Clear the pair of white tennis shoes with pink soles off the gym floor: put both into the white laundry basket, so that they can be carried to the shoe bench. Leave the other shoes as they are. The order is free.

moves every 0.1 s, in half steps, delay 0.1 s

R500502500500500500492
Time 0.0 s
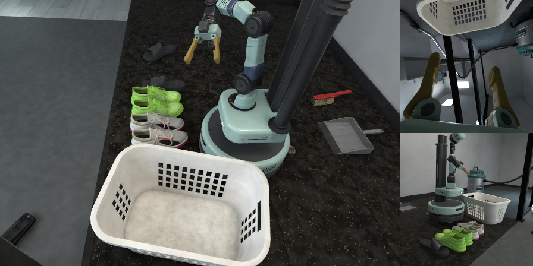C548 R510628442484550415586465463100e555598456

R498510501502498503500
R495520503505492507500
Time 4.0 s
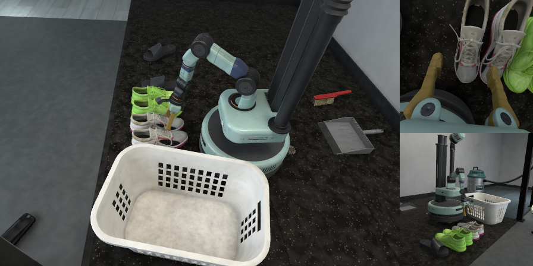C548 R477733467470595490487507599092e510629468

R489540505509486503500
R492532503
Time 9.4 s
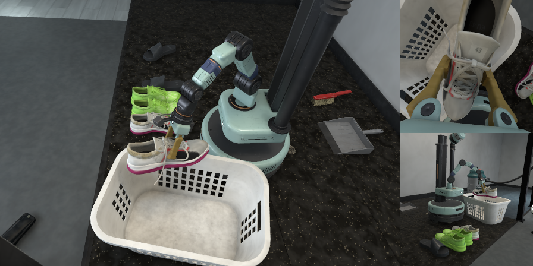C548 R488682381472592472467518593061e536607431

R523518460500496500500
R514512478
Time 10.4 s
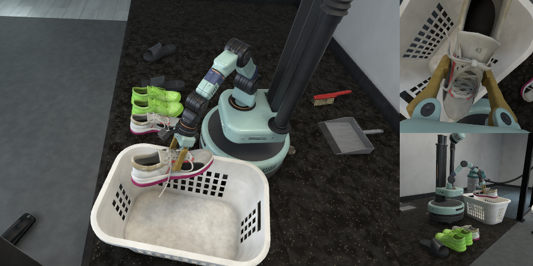C548 R492685375473592472466518592061e536609427

R526546453502494503500
R530560445501492504500
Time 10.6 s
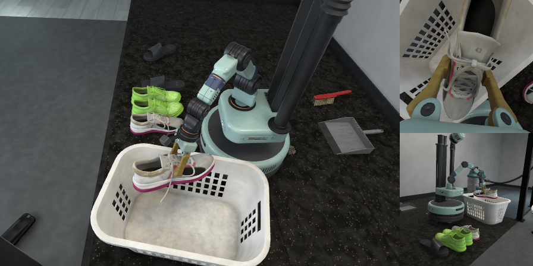C548 R494690370472592472464517592061e536612423

R537578445503488505500
R541590450503486505500
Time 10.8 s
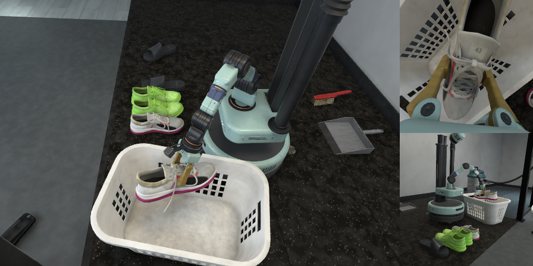C548 R496695365472592472461516591061e536614420

R545598457505486504500
R548600464507486503500
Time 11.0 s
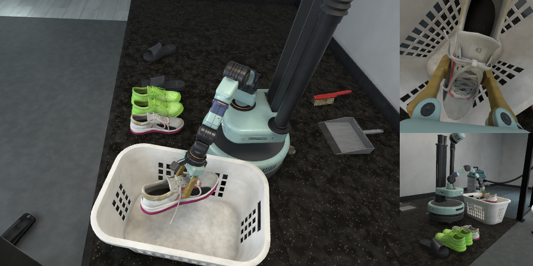C548 R502707359471592473455512589061e537623411

R553602471507486503500
R553600475506484501500
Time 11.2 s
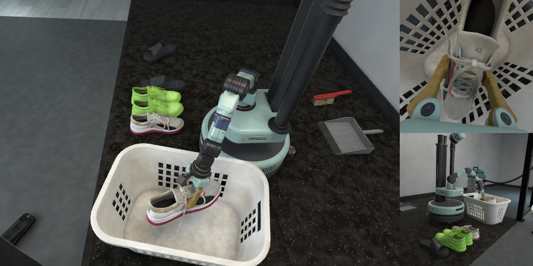C548 R507718356471592474451509587061e538630406

R557600480506484501500
R559600484506486501500
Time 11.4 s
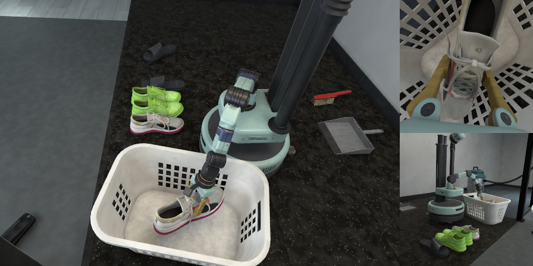C548 R512729353472593475446507584061e540638402

R559598486506488501500
R554592490507488500500
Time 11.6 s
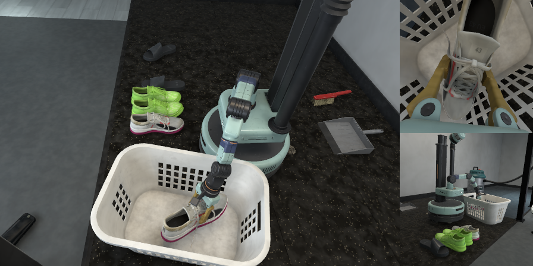C548 R518739352473593476443505582061e543647400

R544582494506490501500
R534572493503492501500
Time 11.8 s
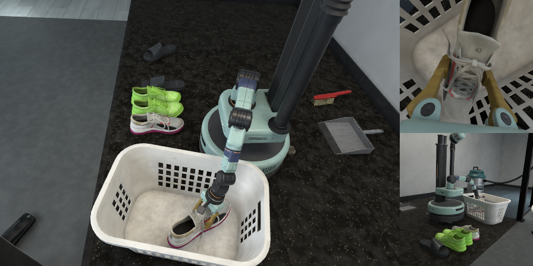C548 R523748351473594477440502580061e546656399

R522558497502494499500
R513546498502496499500
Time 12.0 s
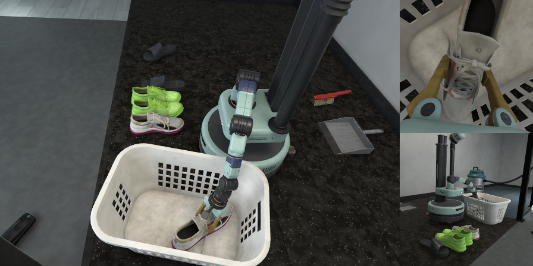C548 R525754351474594477438502578061e547663399

R506532498
R503522498500500500531
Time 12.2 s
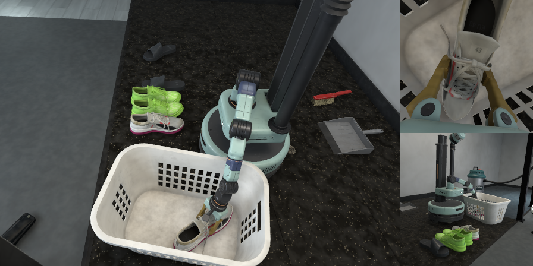C548 R526758351474594477437502578061e548668401

R501512497
hold
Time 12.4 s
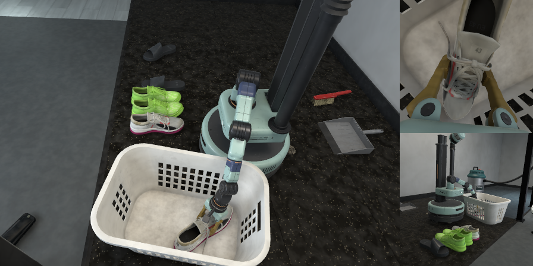C548 R526758351474594477437502578061e548669401

hold
R500506500
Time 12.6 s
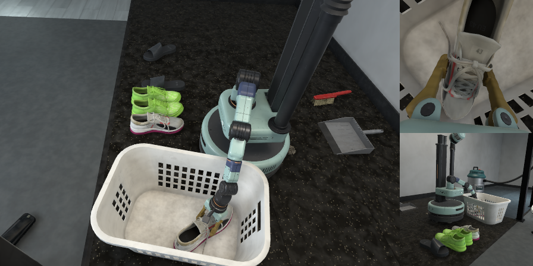C548 R526759351474594477438502578090e548670401

hold
hold
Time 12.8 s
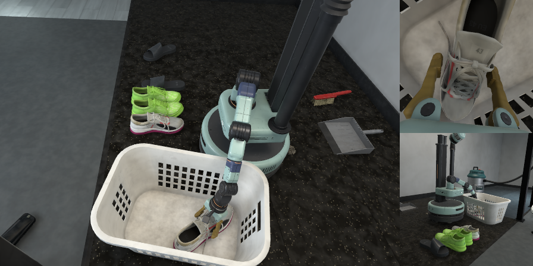C548 R526759351474594477437502578092e548670401

hold
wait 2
R498504497
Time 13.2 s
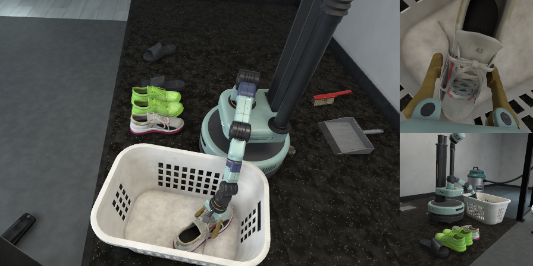C548 R526759351474594477438502578092e548670401

hold
hold
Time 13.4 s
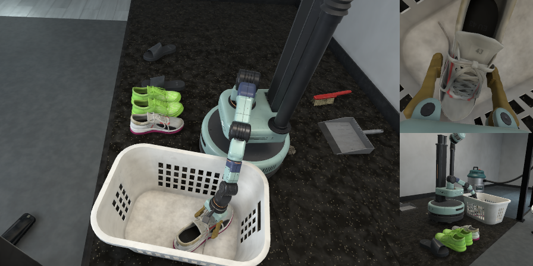C548 R526759350474594477438502578092e548671401

hold
R497484499
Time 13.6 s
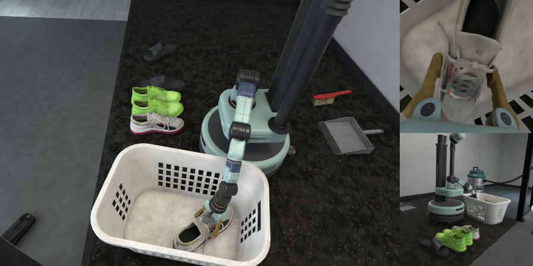C548 R526759350474594477438502578092e548671401

R496460501
R488436504
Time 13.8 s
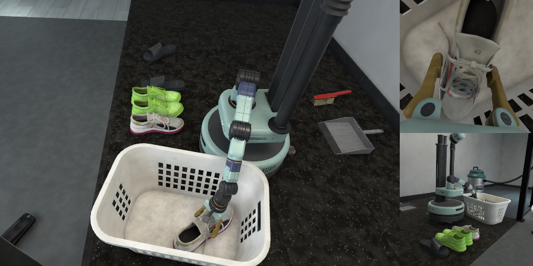C548 R526755350474594477437502578092e548665400

R480422509500502500500
R468410517502504499500
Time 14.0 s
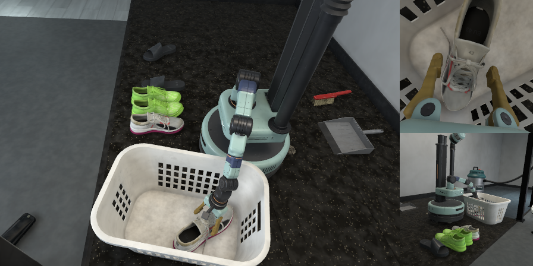C548 R524747351474594477438502578092e546655399

R460404523
R454402529503504501500
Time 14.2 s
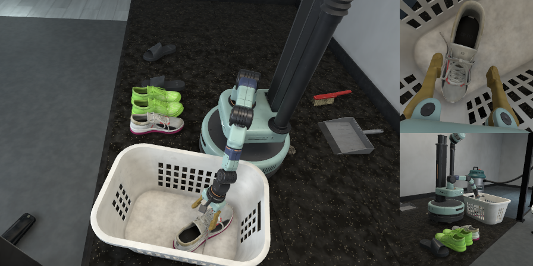C548 R520737354475594478439502579092e544644400

R452404536503506501500
R451408541
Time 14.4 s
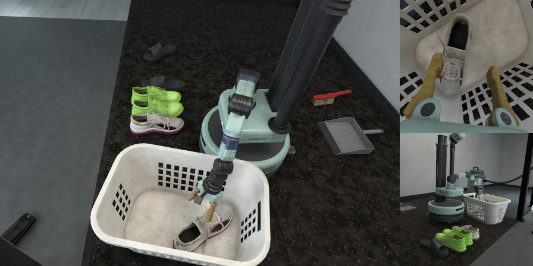C548 R515726357474594479440502580092e541635403

R450412547500504500500
R450416554499506498500
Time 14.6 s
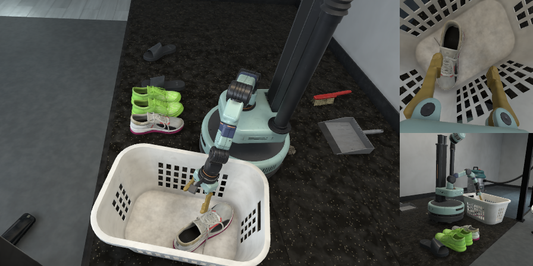C548 R510717362474594478441502581092e539626408

R450420558
R452426567500504500500
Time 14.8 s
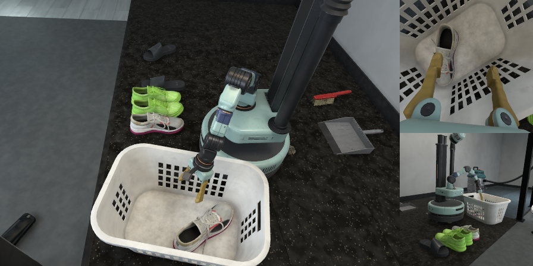C548 R505708368475594478442503582092e537619414

R452432575500506500500
R453440583499506498500
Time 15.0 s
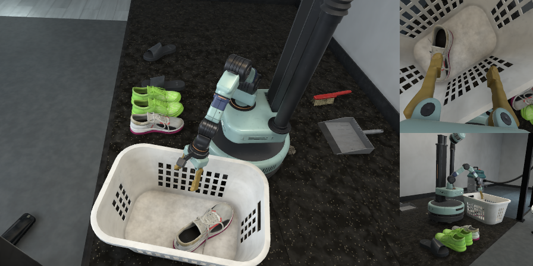C548 R500700376474594478444504582092e537613421

R453452591499508498500
R455466597499508498500
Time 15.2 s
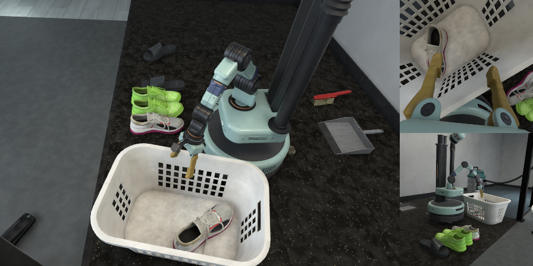C548 R496695385475594477446506584092e536608428

R456480601499508498500
R459496606501510497500
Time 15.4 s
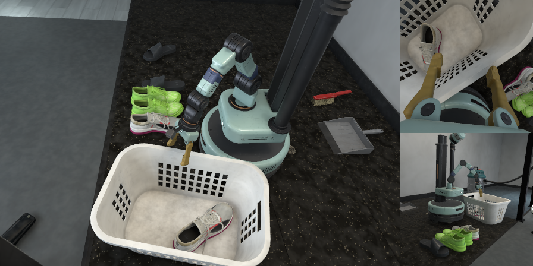C548 R492692395475594477448507585092e536605434

R460510608502512499500
R463520608502512499500
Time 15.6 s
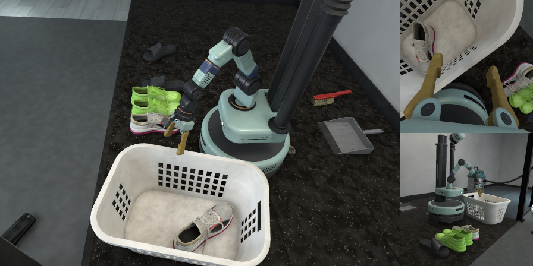C548 R488693406475594478451508587092e535604439

R466528609503510498500
R468534609503510498500
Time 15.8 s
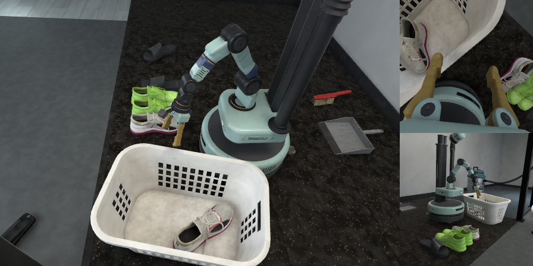C548 R485694415475594478454508588092e534604441

R471540610502512499500
R473544609503512501500
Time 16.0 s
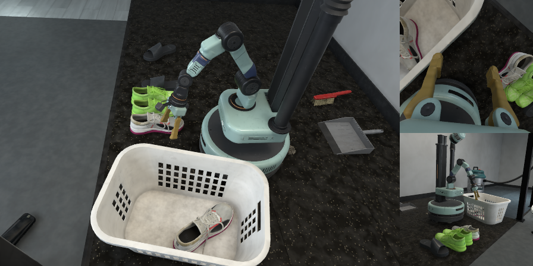C548 R481698428475595479458509590092e530605447

R474548607503512501500
R476550606504512502500
